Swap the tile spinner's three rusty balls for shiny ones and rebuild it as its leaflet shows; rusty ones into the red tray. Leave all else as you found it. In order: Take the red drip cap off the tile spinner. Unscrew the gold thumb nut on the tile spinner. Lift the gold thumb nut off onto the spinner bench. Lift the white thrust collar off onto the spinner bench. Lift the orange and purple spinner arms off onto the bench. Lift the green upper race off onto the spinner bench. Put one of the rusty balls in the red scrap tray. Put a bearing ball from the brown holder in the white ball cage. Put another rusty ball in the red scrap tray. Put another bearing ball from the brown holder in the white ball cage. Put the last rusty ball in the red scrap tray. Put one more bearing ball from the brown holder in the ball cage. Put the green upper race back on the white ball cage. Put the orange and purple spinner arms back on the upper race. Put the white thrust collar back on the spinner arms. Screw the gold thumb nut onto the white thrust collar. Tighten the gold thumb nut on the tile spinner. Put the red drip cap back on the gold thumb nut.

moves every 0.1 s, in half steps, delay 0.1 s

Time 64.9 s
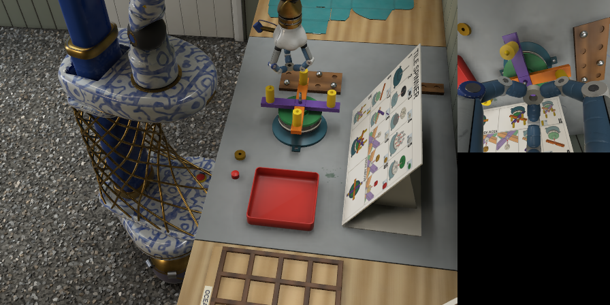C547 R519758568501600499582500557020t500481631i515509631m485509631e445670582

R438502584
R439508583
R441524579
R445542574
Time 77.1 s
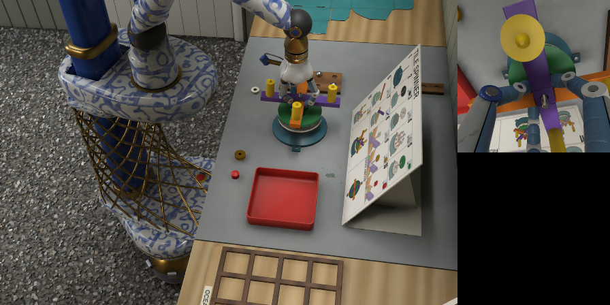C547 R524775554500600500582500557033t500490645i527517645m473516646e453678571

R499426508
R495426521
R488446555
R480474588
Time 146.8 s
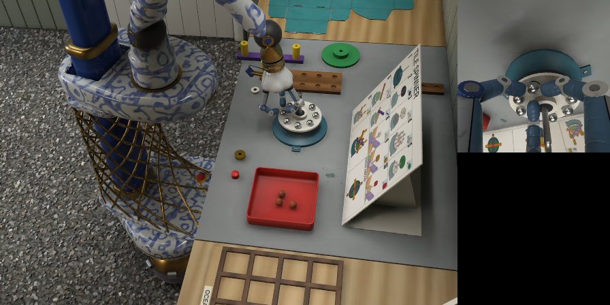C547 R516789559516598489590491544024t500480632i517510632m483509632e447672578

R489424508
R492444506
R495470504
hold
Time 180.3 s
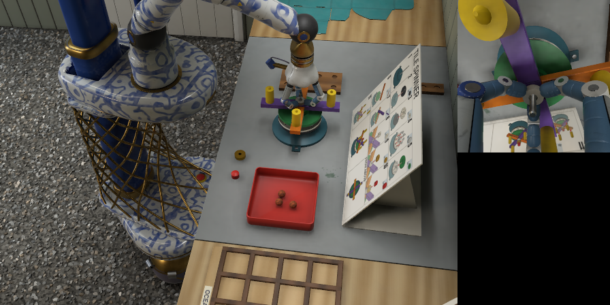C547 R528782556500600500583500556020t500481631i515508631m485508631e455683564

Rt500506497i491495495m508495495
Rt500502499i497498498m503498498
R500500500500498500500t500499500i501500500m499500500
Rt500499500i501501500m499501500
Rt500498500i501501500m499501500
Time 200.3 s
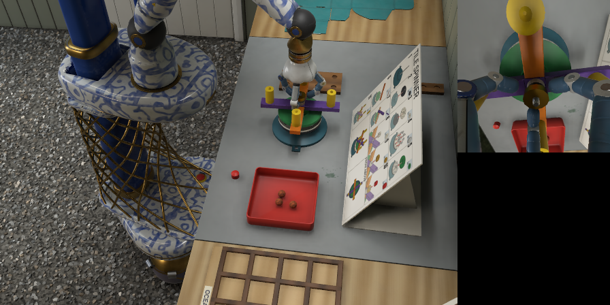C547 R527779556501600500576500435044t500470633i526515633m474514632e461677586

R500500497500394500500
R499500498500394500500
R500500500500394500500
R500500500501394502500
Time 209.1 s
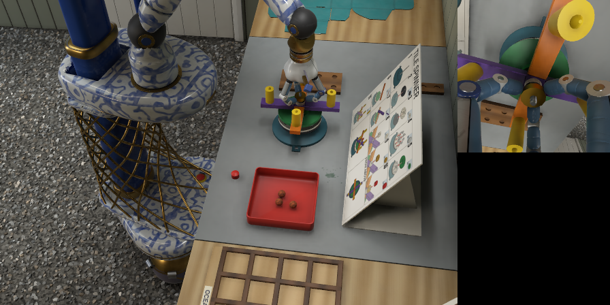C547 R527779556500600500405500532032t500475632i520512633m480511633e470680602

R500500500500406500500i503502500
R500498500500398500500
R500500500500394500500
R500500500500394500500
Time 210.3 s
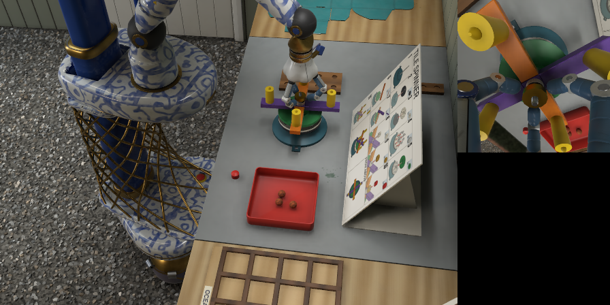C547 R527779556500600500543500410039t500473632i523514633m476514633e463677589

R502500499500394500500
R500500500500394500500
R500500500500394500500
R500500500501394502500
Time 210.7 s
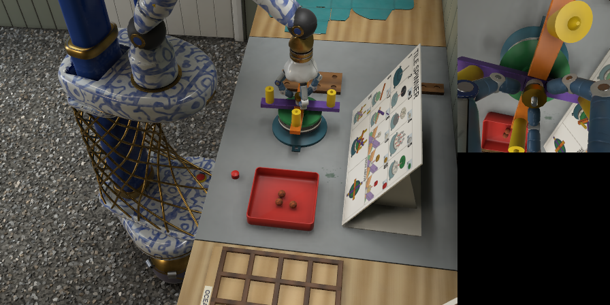C547 R527779556500600500595500469039t500473632i523514633m476514633e461677585

R500500500501394502500
R500500500502394499500
R500500500502392499500
R499500498501392502500
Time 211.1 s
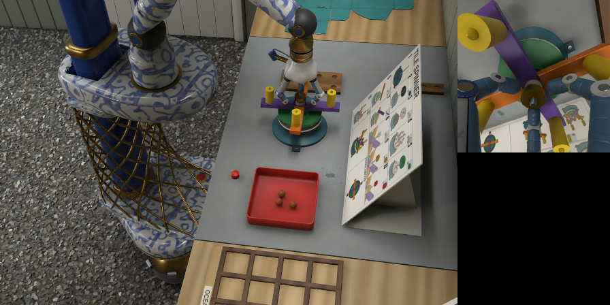C547 R527779556501600500588499547039t500473632i523514633m476514633e460677581

R500500500501394502500
R500500500500394500500
R499500498500394500500
R500500500500394500500
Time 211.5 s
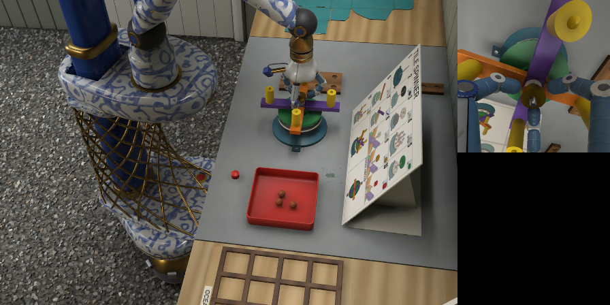C547 R527779556500600500526500597039t500473632i523514633m476514633e458678576

R502500499500394500500
R500500500500394500500
R500500500501394502500
R499502498501394502500e488512467
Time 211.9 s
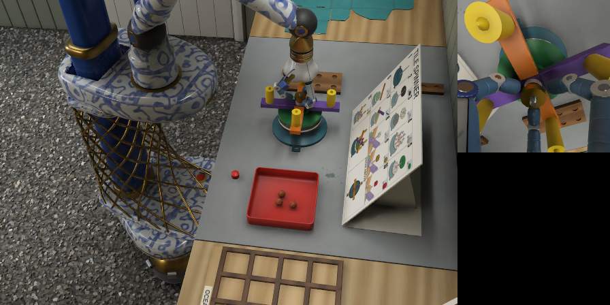C547 R527779556500600500448500585039t500473632i523514633m476514633e456679572

R499500498500394500500
R500500500502410499500
R501500502501438502500
R500500500500466500500e494508482
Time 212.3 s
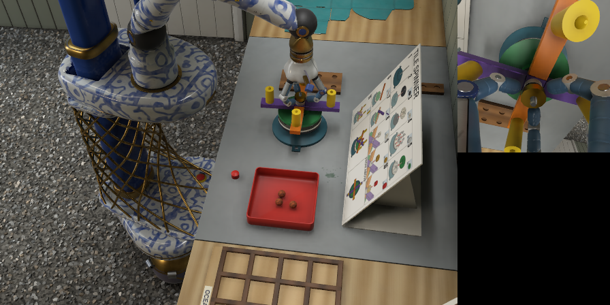C547 R528779556500600500405500530039t500473632i523514633m476514633e454681565

hold
R499498498500498500500
hold
hold
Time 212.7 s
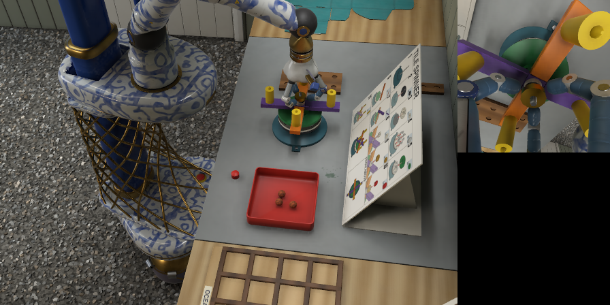C547 R527778556500600500402500521039t500473632i523514633m476514633e453682563

R500500500t500506500i496497500m504497500
R500500500500502500500e499504491
Rt500506500i496497500m504497500e495506486
R500500500500502500500t500499500i496498500m504498500
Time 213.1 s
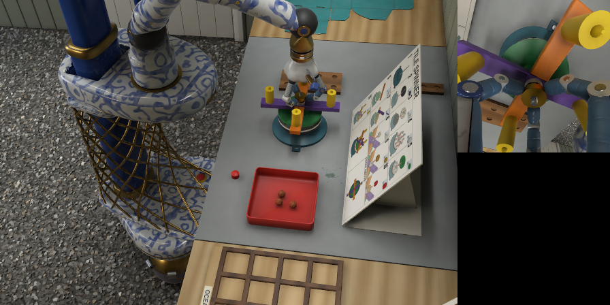C547 R528778556500600500402500521031t500477633i521512633m479512633e453683562

Rt500498500i500500499m504498500
R500500500500504500500m505498500
R500500500502512499500t500503498i495497497m503498497
R499500498500522500500t500506497i491495496m506496495
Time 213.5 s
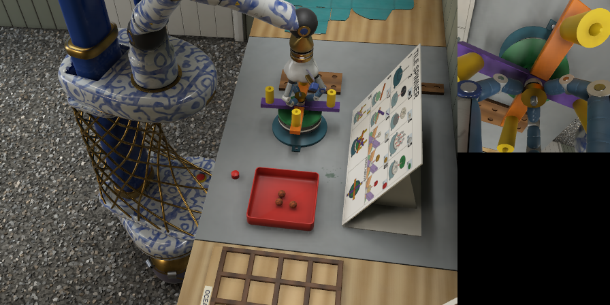C547 R527779557500600500403500524030t500476633i521512632m482510633e453683561

R500500497500542500500t500504498i493497497m504498496
R502500499500562500500i494497497m505497497
R500498500499582498500t500504498i493497497m506496496
R500498500499596498500t500505498i492496496m507495496
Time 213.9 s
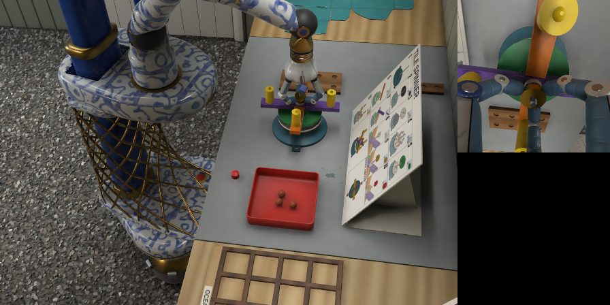C547 R527779556500600500419500559027t500478632i519510632m482511632e454682564

R500500500500602500500t500505497i491496495m508494495
R499498498500602500500t500506496i490496494m509494494
R499498498500602500500t500507496m510494494
R499498498500602500500
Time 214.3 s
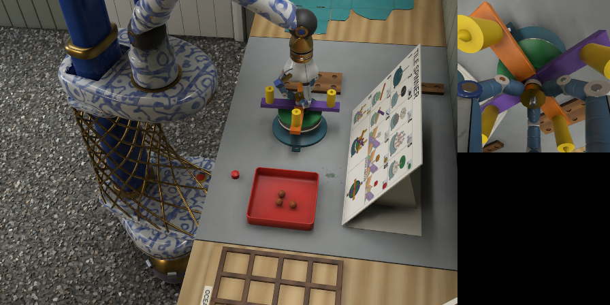C547 R528779556500600500482500598026t500478632i518510632m482510632e455680569

R499498498500604500500t500506497
R499498498500604500500
R499498498498602501500
R499498498498602501500
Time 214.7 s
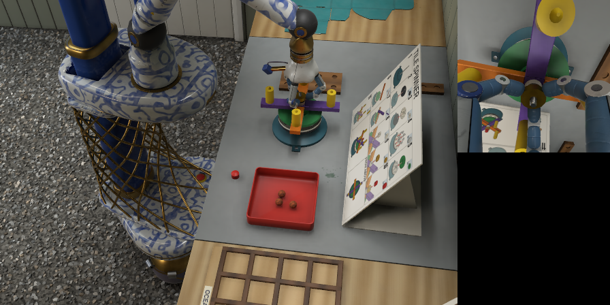C547 R528779556500600500557500582026t500478632i518510631m482511632e457678574

R497498500499602498500
R497498500499602498500
R497498500500604500500
R498498501500604500500
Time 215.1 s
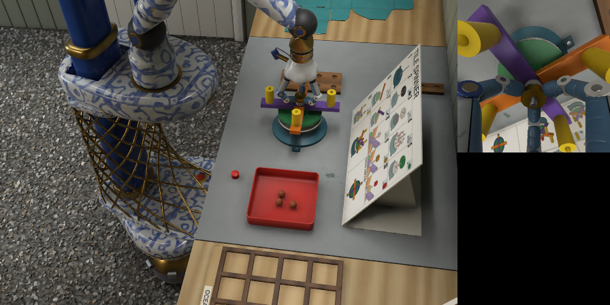C547 R528779556500600500598500518026t500478632i518510632m482511632e459678579

R498498501500602500500
R497498500500602500500
R498498501500602500500
R498498501500602500500
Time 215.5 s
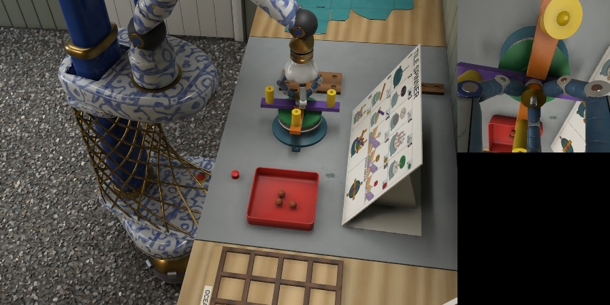C547 R528779556500600500583500444026t500478632i518510632m483511632e461677583

R498498501499604498500
R498498501499604498500
R498498501500602500500i489496494m509493494
R500498500500602500500
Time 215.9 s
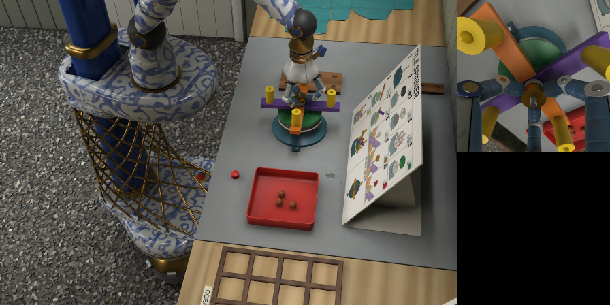C547 R527779556500600500519500402026t500478632i518510632m483511632e462677587

R500498500500602500500
R498498501500604500500
R500498500498604501500
R500498500498602501500
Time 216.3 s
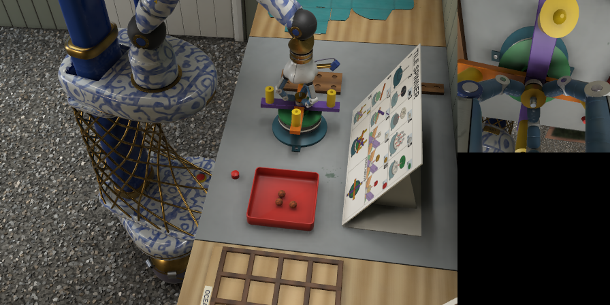C547 R527779556500600500444500417026t500478632i518511632m482510632e464678591

R500498500500602500500
R500498500499604498500
R500498500497602500500
R500498500500602500500
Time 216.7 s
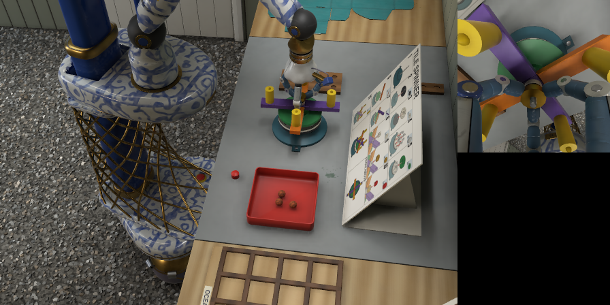C547 R527779556500600500402500481026t500478632i517511632m482510632e466678595

R500498500500604500500
R500498500500596500500
R500498500500560500500
hold
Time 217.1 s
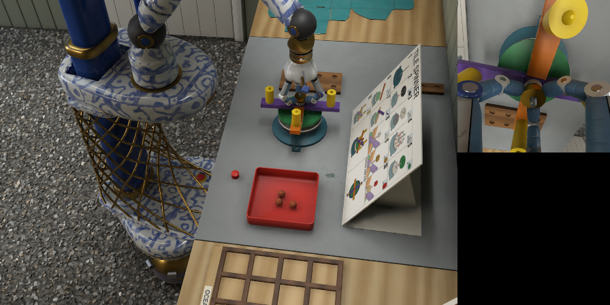C547 R527779556500600500413500550026t500478632i517511632m482510632e469679600

Rt500505498i492496496m509495495
Rt500503498i494497496m508496495
Rt500503499i495498498m506497497e506502508
Rt500501499i498499499m502499499
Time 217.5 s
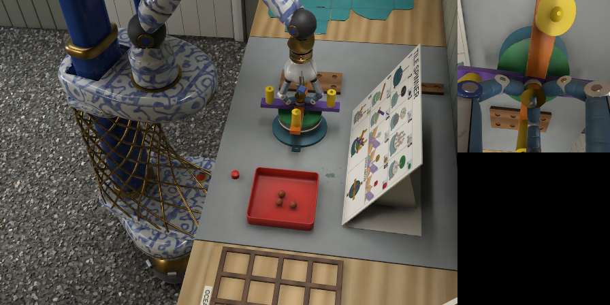C547 R527779556500600500415500553026t500478632i518511632m482510632e469680600

R500498500500496500500t500500499i500500499m499500500
R499498498500486500500t500499500i500501500e506504508
R500498500500472500500t500498499i501501499m499500499
R500500500500450500500t500498500i502501500m499501500
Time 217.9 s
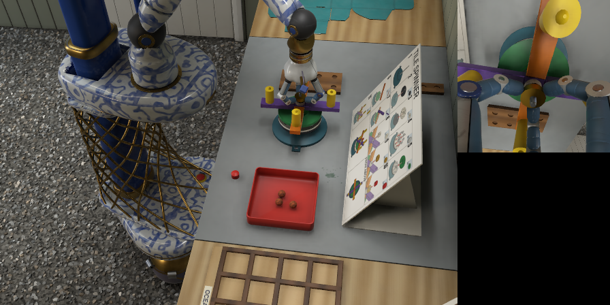C547 R527779556500600500411500546030t500476632i519512632m480511633e470680602

R499500498500430500500t500495500i504502500m496503500
R500500500500412500500t500497500i505502500m496503500
R500500500500400500500t500498500i503501500
R500498497500394500500
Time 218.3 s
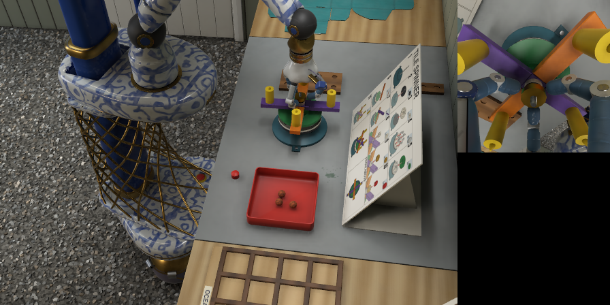C547 R527779557500600500400500490038t500472632i523514632m477513633e469679600

R502500499500394500500t500500501
R500500500500394500500
R500500500500394500500
R500500500501394502500
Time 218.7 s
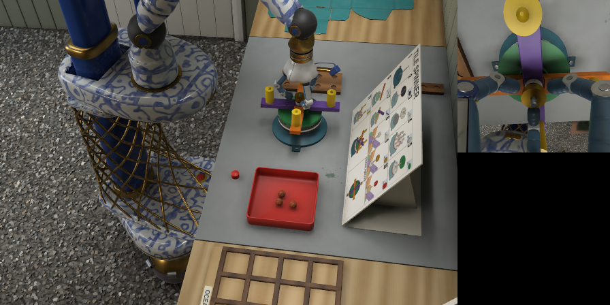C547 R528779556500600500438500421039t500472633i524514632m476514632e466678595

R500500500501394502500
R500500500502394499500
R499500498502394499500
R499498498500394500500
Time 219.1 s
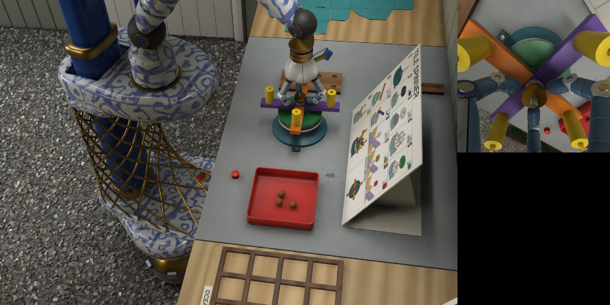C547 R527779556500600500514500401039t500472633i524514632m476514632e464677590

R500498500500394500500
R500500500501394502500
R499500498501394502500
R502500499500394500500
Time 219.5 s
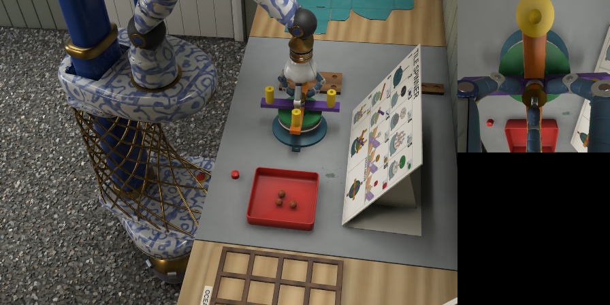C547 R527779556500600500581500442039t500472633i524514632m476514632e462677586

R500500500500394500500
R500500500501394502500
R500500500501392502500
R500500500500394500500
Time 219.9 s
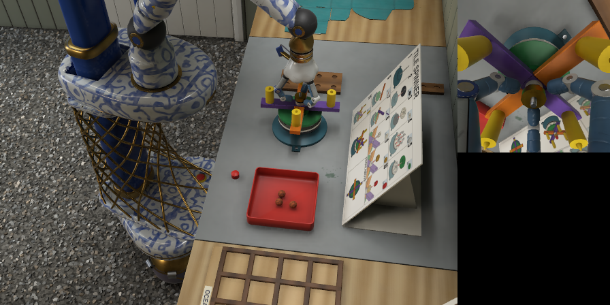C547 R528779556500600500598500519039t500472633i524514632m476514632e460677582

R499500498500394500500
R500500500501394502500
R500500500501394502500
R500500500501394502500
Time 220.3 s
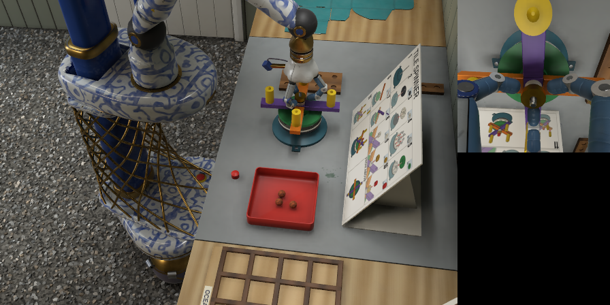C547 R528779556500600500554500584039t500472633i524514632m476514632e459678578

R499500498500394500500
R500500500502394499500
R500500500503394500500
R500502500501392502500
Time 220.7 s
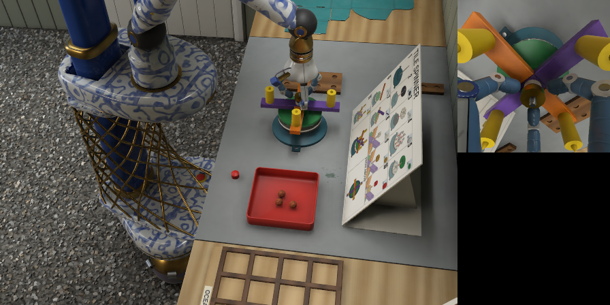C547 R527779556500600500477500597039t500472633i524514632m476514632e457678573

R500502500500392500500e489510468
R500500500500394500500
R499500498500400500500
R502500499500424500500
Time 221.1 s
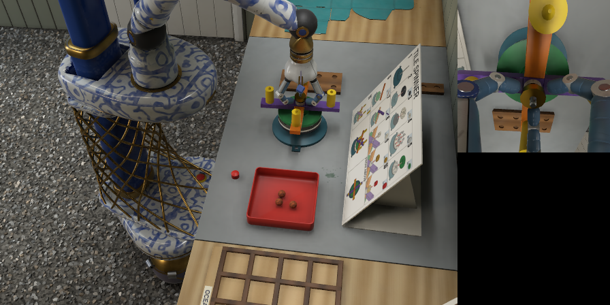C547 R527779556500600500414500550039t500472633i524514632m476514632e455681567

R500500500500452500500e493510480
R500500500503476500500
hold
R500500500500500500500
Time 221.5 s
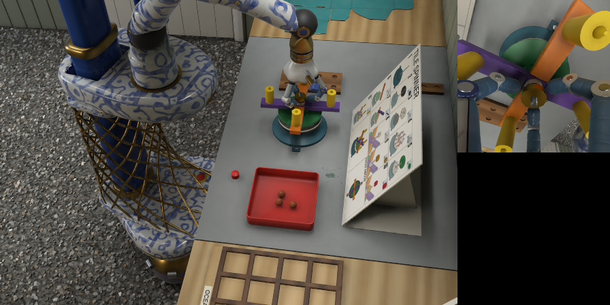C547 R527779556500600500402500520039t500472633i524514632m476514632e453683563

R500500500
Rt500503500i498499500m502499500
R500500500500502500500t500505500i496498500m504498500
R500500500t500505500e497504492
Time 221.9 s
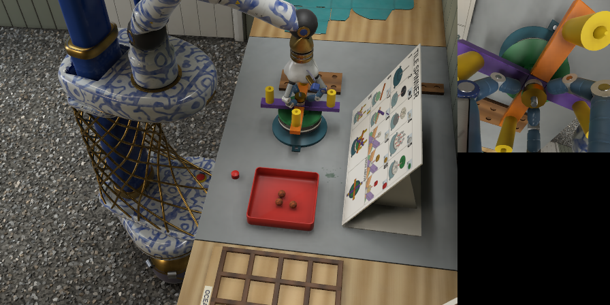C547 R528779556500600500402500520037t500474633i523513632m477513632e454682563

R500500500500502500500t500504500i496498500m504498500e495506486
R500500497500504500500t500503500i496498500m504498500e496506488
Rt500498500i501500500m504498500
R500500500500504500500t500499499i500499500m500499500
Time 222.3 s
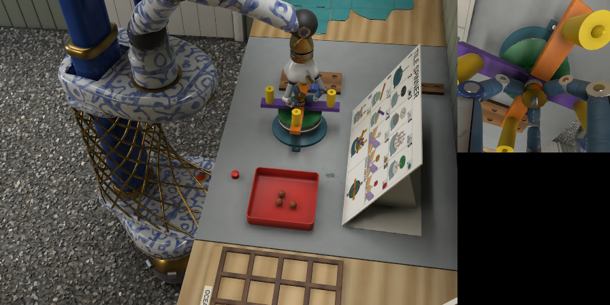C547 R528779556500600500403500523029t500478633i519512633m481511633e453683561

R500500500500510500500t500504497i493495496m506496496
R500500500500522500500t500509495i487493492m511493492
R500500500500542500500i489494493
R500498500500562500500t500508496i488494493m511493493
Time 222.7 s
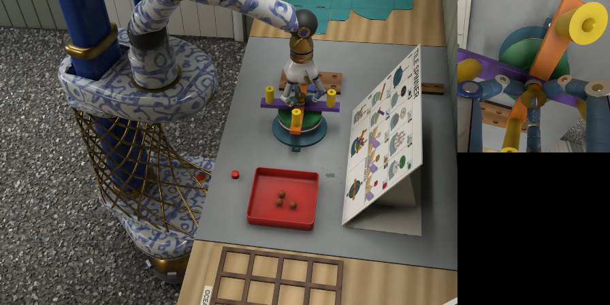C547 R527779556500600500406500535026t500478632i519510632m483510632e453683561

R500498500499582498500t500509495i488493492m512493492
R500498500499598498500t500510494i486492491m513492491
R500498500500602500500t500511494i485492490m515491490
R499498498500604500500t500512493i484492489m516491489
